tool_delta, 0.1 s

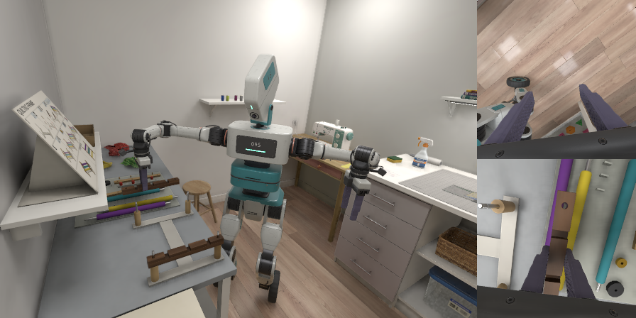R -428 576 1064, 0 100 1, -54 -1 84, 26. L 507 535 881, 0 100 0, 0 0 -100, 80. Base. Camera 709, 2 35 94, 100 -7 0

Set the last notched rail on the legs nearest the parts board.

R494457477501500502490 L500500500 B500500500
